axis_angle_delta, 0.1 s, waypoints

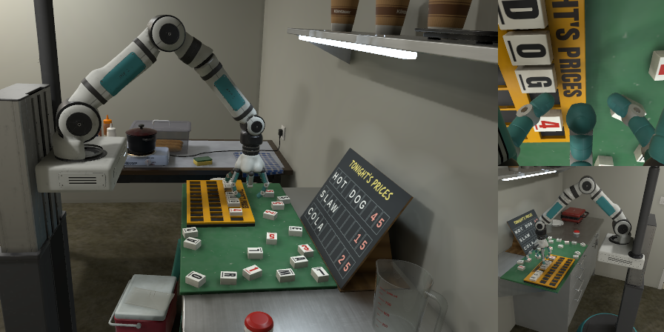R 590 133 75, 0 -1 -100, 56 -83 0, 102, tips 0 -119 127, 112 -36 129, 21 30 147, 13 -17 93, -35 -12 146. Base. Camera 365 -1251 653, 15 93 -32, 99 -14 5

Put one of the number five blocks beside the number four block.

position: 6.5 8.4 -0.1; rotation: 0.24 -0.37 0.89 0.7; gripper: 10.2; thumb: 0.0 0.1 0.0; index: 0.0 0.0 0.0; middle: 0.1 0.0 0.0; ring: 0.0 0.1 0.0; little: 0.0 0.0 0.0
base: 0.1 0.0 0.0
